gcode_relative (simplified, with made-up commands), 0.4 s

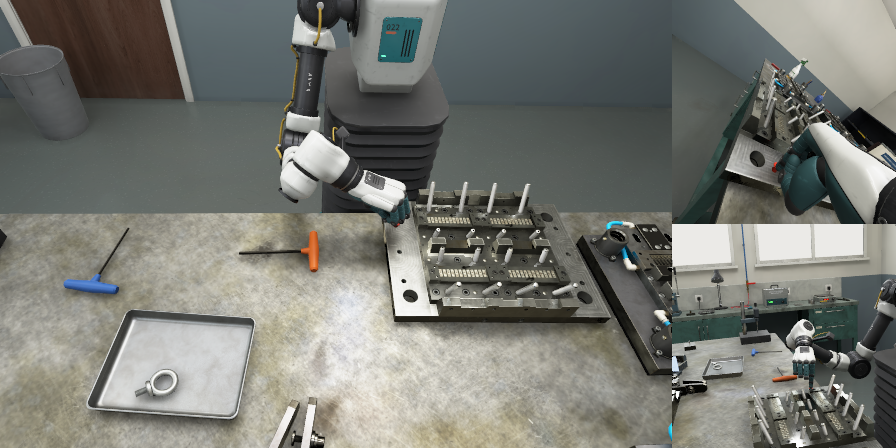R 446 -31 44, 9 31 -95, 24 92 32, 0, tips 21 44 81, 17 49 125, 6 44 75, -10 40 66, -22 39 60. Camera 1022 -208 686, -66 6 -75, 5 100 5

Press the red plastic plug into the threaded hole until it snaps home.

M100 (index) -0.9 0.8 0.9
